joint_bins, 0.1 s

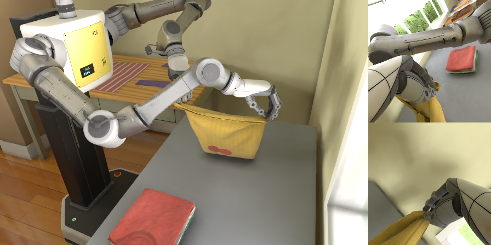R joints 58 23 -29 82 32 -62 20, 853 -78 266, 34 16 -93, 84 39 38, 0, tips 18 46 133, 25 59 135, 6 58 135, -11 54 131. L joints 97 47 -94 126 42 -45 78, 561 -76 267, 12 -13 -98, -65 74 -18, 0, tips 18 -48 132, 25 -62 135, 7 -60 134, -11 -56 132. Torso joints 702. Base. Camera 964 -834 700, -39 76 -53, 90 43 -5

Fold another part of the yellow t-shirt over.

132 125 128 128 126 126 132 0 128 128 128 128 128 128 128 128 128 128 128 128 133 137 128 131 137 138 116 0 128 128 128 128 128 128 128 128 128 128 128 128 128 128 128 128
